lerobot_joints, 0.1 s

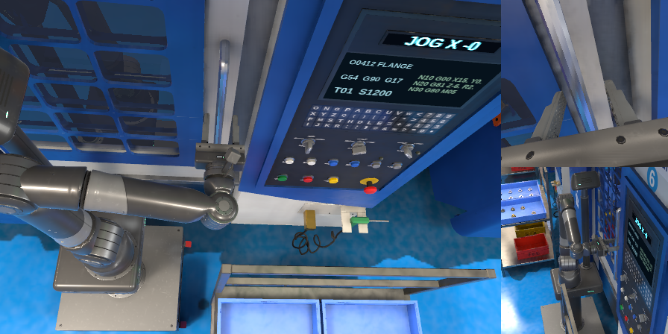R joints 10 -15 8 120 92 93 75, 379 223 1349, 0 100 0, 100 0 0, 56. Camera 352 -250 2181, 11 39 -91, 99 0 12
{"j1.pos": 10.0, "j2.pos": -14.6, "j3.pos": 8.0, "j4.pos": 119.9, "j5.pos": 91.5, "j6.pos": 92.9, "j7.pos": 74.9, "grip.pos": 51}

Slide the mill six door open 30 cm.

{"j1.pos": 9.7, "j2.pos": -14.6, "j3.pos": 8.6, "j4.pos": 119.9, "j5.pos": 92.0, "j6.pos": 92.0, "j7.pos": 74.8, "grip.pos": 51}
